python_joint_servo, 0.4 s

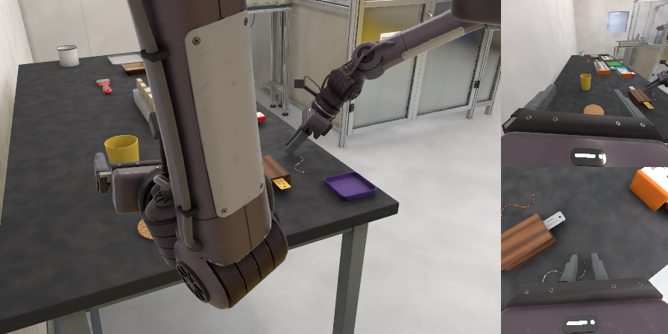R joints 40 27 -73 64 -25 -14 -129, 576 -62 867, 42 42 -80, 71 -71 1, 26. L joints -51 85 -34 100 75 16 -113, 355 428 1076, 96 -26 -11, -27 -96 -12, 110. Torso joints 930. Camera -158 645 1344, 70 -54 -47, -62 -78 -2
right.servo_j([0.696, 0.467, -1.275, 1.114, -0.429, -0.245, -2.248])
right.gripper.move(0.026)
left.servo_j([-0.894, 1.483, -0.592, 1.748, 1.305, 0.279, -1.969])
left.gripper.move(0.110)
torso.move(0.930)

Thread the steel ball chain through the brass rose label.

right.servo_j([0.694, 0.467, -1.276, 1.111, -0.427, -0.242, -2.249])
right.gripper.move(0.014)
